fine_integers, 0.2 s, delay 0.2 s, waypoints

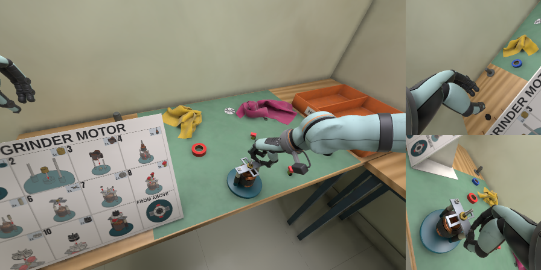R 476 -219 92, 0 0 -100, 74 68 0, 1, tips 14 28 90, 15 47 92, 5 37 55. L 483 307 327, 0 0 -100, -99 -12 0, 23, tips 13 -22 104, 20 -57 105, 5 -57 106. Base. Camera 174 -8 508, 72 -8 -69, -10 -99 2
47593,-21889,9246,12631,28737,-56,78,1444,2825,8985,1537,4672,9189,537,3653,5546,48340,30696,32697,-23510,20823,24,2271,1285,-2172,10410,2007,-5700,10506,490,-5704,10558,0,0,0

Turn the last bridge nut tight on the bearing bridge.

47516,-22071,8985,18537,25372,-103,0,1565,3485,8739,1767,3875,8816,537,3655,5368,48365,30726,32684,-23516,20829,16,2264,1281,-2171,10406,2004,-5693,10503,488,-5710,10555,3,-10,1
